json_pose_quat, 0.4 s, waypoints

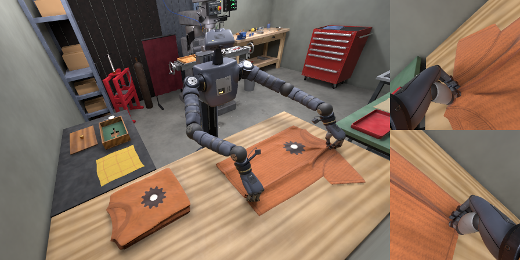R 738 -279 821, 0 0 -100, 100 1 0, 0, tips 15 37 125, 22 52 126, 1 51 125, -13 47 121, -28 49 109. L 733 311 823, 0 0 -100, -100 -1 0, 0, tips 15 -37 125, 21 -52 126, 4 -53 126, -13 -47 122, -28 -49 110. Base. Camera 1058 -684 1576, -73 33 -59, 47 87 -10
{"right": {"position": [0.738, -0.279, 0.821], "rotation": [0.000, 0.704, 0.710, -0.002], "gripper": 0.000, "thumb": [0.015, 0.037, 0.125], "index": [0.022, 0.052, 0.126], "middle": [0.001, 0.051, 0.125], "ring": [-0.013, 0.047, 0.121], "little": [-0.028, 0.049, 0.109]}, "left": {"position": [0.733, 0.311, 0.823], "rotation": [0.002, -0.709, 0.705, 0.001], "gripper": 0.000, "thumb": [0.015, -0.037, 0.125], "index": [0.021, -0.052, 0.126], "middle": [0.004, -0.053, 0.126], "ring": [-0.013, -0.047, 0.122], "little": [-0.028, -0.049, 0.110]}, "base": [0.000, 0.000, 0.000]}

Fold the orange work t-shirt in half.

{"right": {"position": [0.723, -0.281, 0.848], "rotation": [-0.003, 0.706, 0.708, -0.002], "thumb": [0.021, 0.079, 0.100], "index": [0.018, 0.027, 0.113], "middle": [0.005, 0.040, 0.119]}, "left": {"position": [0.718, 0.312, 0.850], "rotation": [-0.001, -0.712, 0.702, 0.002], "thumb": [0.021, -0.079, 0.101], "index": [0.019, -0.028, 0.114], "middle": [0.005, -0.040, 0.119], "ring": [-0.013, -0.048, 0.122], "little": [-0.028, -0.050, 0.109]}, "base": [0.000, 0.000, 0.001]}
